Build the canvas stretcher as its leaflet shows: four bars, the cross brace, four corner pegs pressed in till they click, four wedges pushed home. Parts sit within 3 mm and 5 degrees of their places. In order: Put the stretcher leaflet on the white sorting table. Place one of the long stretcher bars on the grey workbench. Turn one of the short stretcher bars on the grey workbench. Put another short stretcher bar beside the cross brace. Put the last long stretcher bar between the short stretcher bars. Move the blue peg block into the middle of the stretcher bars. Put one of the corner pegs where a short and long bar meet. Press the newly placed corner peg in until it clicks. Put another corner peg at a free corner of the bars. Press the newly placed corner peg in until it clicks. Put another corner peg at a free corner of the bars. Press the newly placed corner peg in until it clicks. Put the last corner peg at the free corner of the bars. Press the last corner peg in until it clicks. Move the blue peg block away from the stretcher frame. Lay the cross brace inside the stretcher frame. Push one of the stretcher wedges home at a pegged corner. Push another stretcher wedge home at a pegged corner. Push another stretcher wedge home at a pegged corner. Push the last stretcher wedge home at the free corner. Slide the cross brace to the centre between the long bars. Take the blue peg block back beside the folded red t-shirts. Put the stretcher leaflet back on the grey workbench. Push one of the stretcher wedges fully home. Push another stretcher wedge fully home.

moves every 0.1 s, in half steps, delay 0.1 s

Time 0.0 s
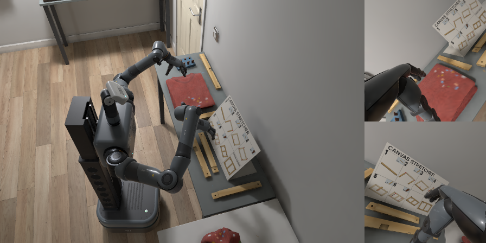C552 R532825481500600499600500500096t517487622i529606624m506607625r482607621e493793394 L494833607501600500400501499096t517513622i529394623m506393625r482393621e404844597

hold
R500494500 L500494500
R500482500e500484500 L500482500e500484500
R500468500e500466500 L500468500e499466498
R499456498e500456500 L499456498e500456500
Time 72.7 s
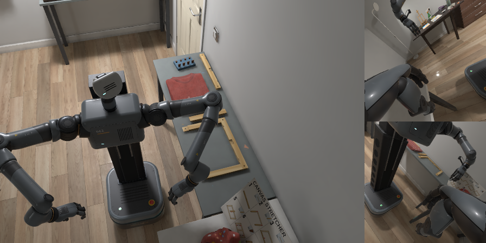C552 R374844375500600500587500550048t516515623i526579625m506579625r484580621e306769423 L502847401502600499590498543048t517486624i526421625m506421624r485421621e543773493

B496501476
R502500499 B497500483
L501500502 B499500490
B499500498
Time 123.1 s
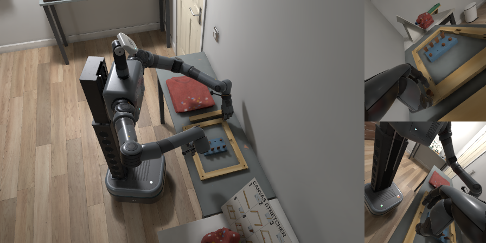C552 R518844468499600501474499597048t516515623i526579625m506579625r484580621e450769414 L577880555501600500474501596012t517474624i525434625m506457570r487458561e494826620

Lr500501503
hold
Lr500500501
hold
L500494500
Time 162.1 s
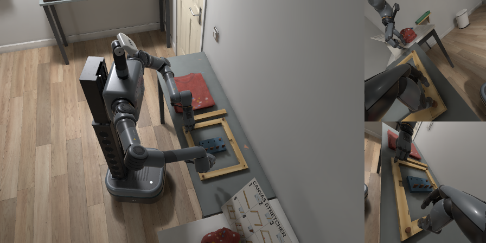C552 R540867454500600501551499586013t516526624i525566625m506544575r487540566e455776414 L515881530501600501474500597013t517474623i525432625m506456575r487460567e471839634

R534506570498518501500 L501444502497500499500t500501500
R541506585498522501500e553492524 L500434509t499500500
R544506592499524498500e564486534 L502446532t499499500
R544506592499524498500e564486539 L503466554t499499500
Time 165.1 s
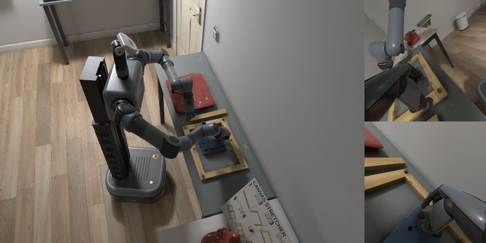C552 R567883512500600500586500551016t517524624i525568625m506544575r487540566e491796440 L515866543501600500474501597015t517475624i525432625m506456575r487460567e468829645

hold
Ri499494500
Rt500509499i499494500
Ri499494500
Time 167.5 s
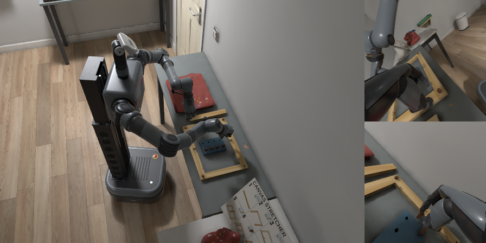C552 R571869507501600500589499545002t516532624i524556625m506545564r486542556e489787438 L515866543501600500474501597015t517475624i525432625m506456575r487460567e468829645

R558498416500528500500e501494502
R562502414498528501500
R563500416500528500500
R558502416499528498500
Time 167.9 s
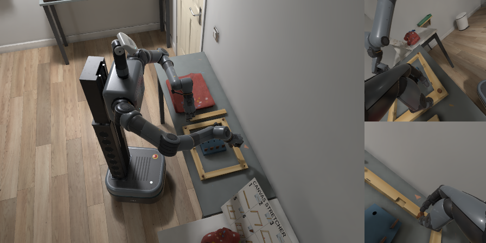C552 R584869489500600500597500526002t516532624i524556625m506545564r486542556e489785437 L515866543501600500474501597015t517475624i525432625m506456575r487460567e468829645

R558500416499528498500
R558500416500526500500
R549512429498522501500
R531530457497514499500
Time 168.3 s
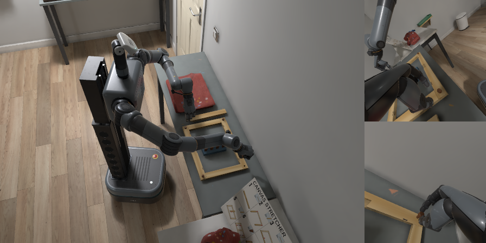C552 R597869470500600501600500506002t516532624i524556625m506545564r486542556e492789440 L515866543501600500474501597015t517475624i525432625m506456575r487460567e468829645

R515540480499508498500
R505540496
R500530500e507516510
R501514502e502504505
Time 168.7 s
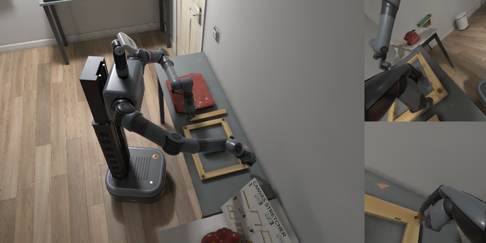C552 R600877466500600500600500501002t516532624i524556625m506545564r486542556e494795445 L515866543501600500474501597015t517475624i525432625m506456575r487460567e468829645

Re501500502
R500500500
hold
hold
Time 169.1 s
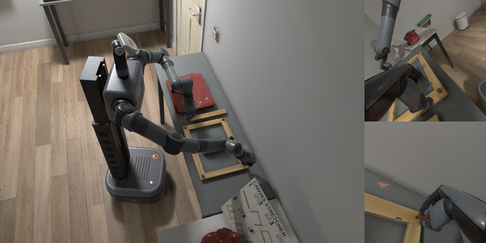C552 R600878466500600500600500501002t516532624i524556625m506545564r486542556e494795446 L515866543501600500474501597015t517475624i525432625m506456575r487460567e468829645

hold
R497500499502500499500
R497500499505500496500
R499502498
R501506497
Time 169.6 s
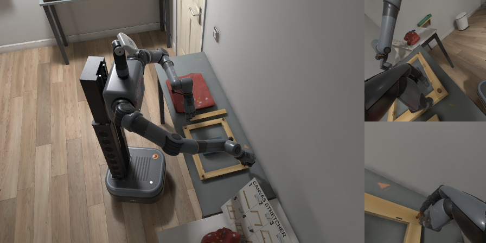C552 R600878466502600502600498501002t516532624i524556625m506545564r486542556e494796444 L515866543501600500474501597015t517475624i525432625m506456575r487460567e468829645

R504508498
R504506498
R502504499
R500502500
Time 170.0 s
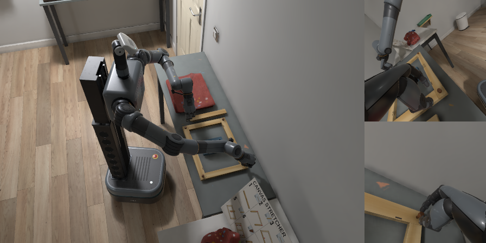C552 R600880465502600502600498501002t516532624i524556625m506545564r486542556e494797445 L515866543501600500474501597015t517475624i525432625m506456575r487460567e468829645

R500504500
R500506500
hold
hold
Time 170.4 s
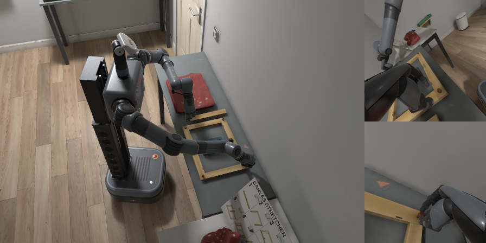C552 R600881466502600502600498501002t516532624i524556625m506545564r486542556e494798446 L515866543501600500474501597015t517475624i525432625m506456575r487460567e468829645

hold
hold
hold
Rt502505499i500494498
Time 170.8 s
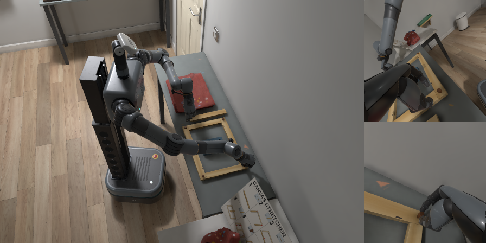C552 R600881466502600502600498501002t516532624i524556625m506545564r486542556e494798446 L515866543501600500474501597015t517475624i525432625m506456575r487460567e468829645

Rt500499500i500499500
Ri500501500
Rt500499500i500502500
Rt500498500i500502500
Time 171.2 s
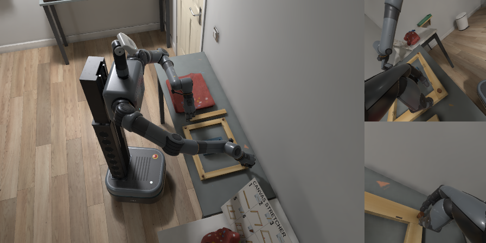C552 R600881466502600502600498501005t515530624i524558625m506545564r486542556e494798446 L515866543501600500474501597015t517475624i525432625m506456575r487460567e468829645

Rt500497500i500503500
Rt501494500i501508500m500499504r500499504
Rt501497500m500498507r500499505
Rt501499500m500498507r500500506
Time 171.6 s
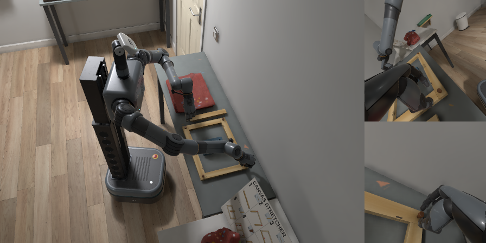C552 R600881465502600502600498501012t516526624i525564625m506544566r487541559e494798445 L515866543501600500474501597015t517475624i525432625m506456575r487460567e468829645

Rm500500506r500499506
Rm500501504
Rt500501500m500501503r500499503
hold
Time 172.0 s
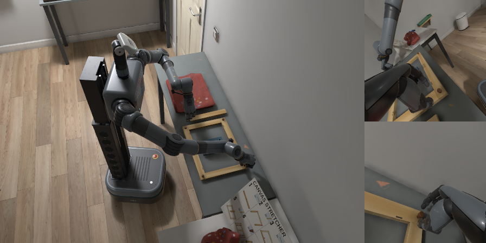C552 R600881466502600502600498501013t516526624i525567625m506544574r487540566e494798446 L515866543501600500474501597015t517475624i525432625m506456575r487460567e468829645

hold
R500488500
R502476499
R510476502499500503500
R516488506497500503500
